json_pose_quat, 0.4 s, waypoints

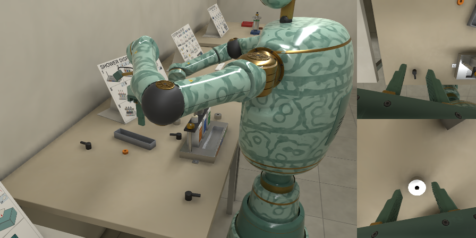R 526 -121 42, 1 1 -100, -28 -96 -1, 58. L 350 338 270, 0 0 -100, 1 -100 0, 39. Base. Camera -217 1070 730, 47 -76 -45, -85 -52 0
{"right": {"position": [0.526, -0.121, 0.042], "rotation": [0.006, -0.990, 0.141, -0.002], "gripper": 0.058}, "left": {"position": [0.350, 0.338, 0.270], "rotation": [0.000, 1.000, 0.005, -0.002], "gripper": 0.039}, "base": [0.000, 0.000, 0.000]}

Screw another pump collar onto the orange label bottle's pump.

{"right": {"position": [0.526, -0.120, 0.014]}}
